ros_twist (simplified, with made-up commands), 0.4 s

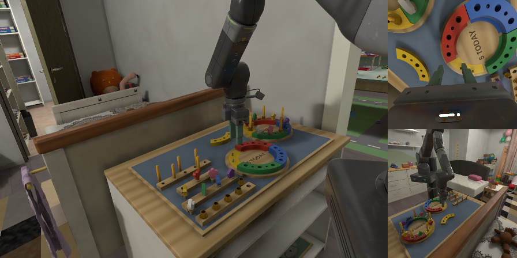R 481 352 71, -1 0 -100, -84 -55 1, 44. Base. Camera -276 232 439, 87 32 -39, 31 -95 -9

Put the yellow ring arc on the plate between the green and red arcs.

twist: {linear: {x: 0.156, y: 0.104, z: -0.005}, angular: {x: 0.01, y: -0.01, z: 0.70}}
gripper: {position: 0.044}
cmd_vel: {linear: {x: 0.000, y: 0.000}, angular: {z: 0.000}}
